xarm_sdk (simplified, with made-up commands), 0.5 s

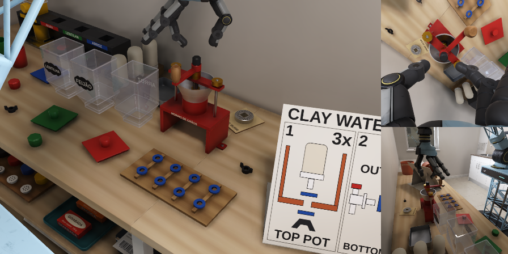R 767 136 299, 0 0 -100, -71 71 0, 52, tips 0 -42 176, 30 125 157, 0 33 177, -30 121 160. Camera 22 -457 728, 62 51 -59, 64 -76 2
arm.set_servo_cartesian([767.0, 136.1, 298.6, -179.9, -0.2, -134.9])
arm.set_gripper_position(291)
arm.move_thumb(0.0, -42.2, 175.5)
arm.move_index(30.3, 124.6, 157.1)
arm.move_middle(0.0, 33.3, 177.3)
arm.move_ring(-30.3, 120.9, 160.4)

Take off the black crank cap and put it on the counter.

arm.set_gripper_position(276)
arm.move_thumb(0.0, -39.6, 175.4)
arm.move_index(30.3, 124.3, 156.5)
arm.move_middle(0.0, 34.9, 177.8)
arm.move_ring(-30.3, 124.3, 156.9)
